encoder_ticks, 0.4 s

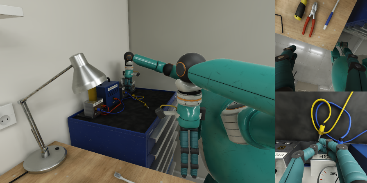R joints 81 80 -38 74 86 -108 -67, 533 -472 60, 3 -1 -100, 19 98 0, 0, tips 0 -4 143, 12 2 146, -12 3 145. L joints 88 120 -33 144 -47 94 -34, 236 301 114, 0 0 -100, 0 -100 0, 126, tips 0 75 145, 12 -74 147, -12 -74 147. Torso joints 434. Base. Camera 309 720 418, 13 -95 -30, -99 -13 -2
2970,2960,1618,2889,3023,824,1289,0,0,-4,143,12,2,146,-12,3,145,3050,3415,1672,3685,1517,3113,1657,126,0,75,145,12,-74,147,-12,-74,147,434,0,0,2048

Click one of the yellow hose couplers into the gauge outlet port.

2972,2958,1617,2883,3021,824,1291,5,0,-15,145,12,13,147,-12,13,146,3050,3414,1673,3685,1516,3113,1657,126,0,75,145,12,-74,147,-12,-74,147,434,0,0,2048
